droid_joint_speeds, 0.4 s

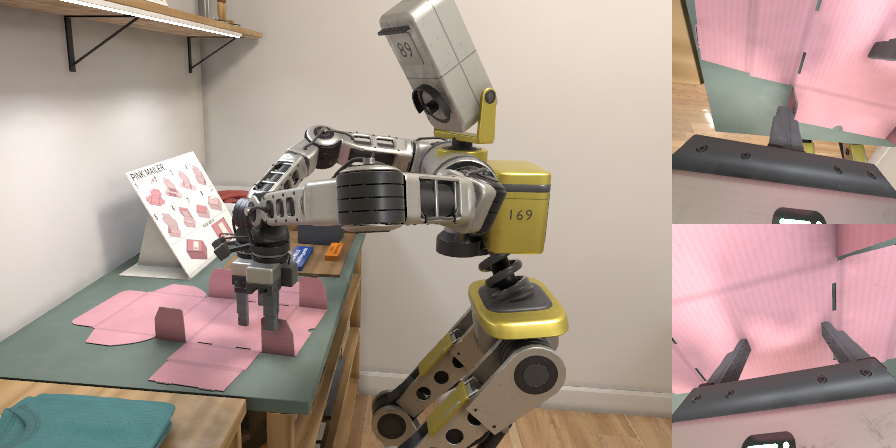R joints 100 -5 -119 69 111 -66 77, 463 59 15, 1 0 -100, -18 -98 0, 100. L joints 109 56 -117 116 95 -76 46, 393 239 67, 0 0 -100, -18 -98 0, 0. Torso joints 300. Base. Camera 220 1199 499, 6 -97 -25, -100 -6 1

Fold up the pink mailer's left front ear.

[0.01, 0.00, 0.00, 0.00, 0.00, -0.01, 0.00, 0.09, -0.10, -0.27, -0.06, 0.05, -0.08, 0.17, 0.33, 1.00, -0.004, 0.000, 0.000, 0.000]
